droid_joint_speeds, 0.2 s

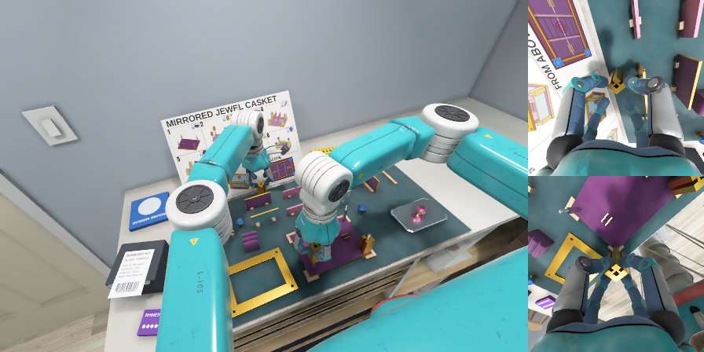R joints 96 20 -67 104 -86 95 105, 328 32 127, 0 -1 -100, -100 3 0, 16, tips 0 -14 123, 15 0 123, 0 15 123, -15 0 122. L joints 95 16 -75 35 -87 84 -111, 625 65 86, 7 -8 -99, -86 -51 -2, 33, tips 0 23 123, 23 0 123, 0 -23 123, -23 0 123. Torso joints 361. Base. Camera 93 191 611, 71 -19 -68, -33 -94 -9

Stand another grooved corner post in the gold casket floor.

[-0.13, -0.04, -0.15, 0.02, -0.17, -0.11, 0.01, 0.99, 0.000, 0.000, 0.000, 0.000, 0.000, 0.000, 0.000, 0.000, 0.000, 0.000, 0.000, 0.000, -0.04, 0.00, -0.01, 0.03, -0.01, -0.03, -0.01, 0.74, 0.000, 0.000, 0.000, 0.000, 0.000, 0.000, 0.000, 0.000, 0.000, 0.000, 0.000, 0.000, 0.000, 0.000, 0.000, 0.00]
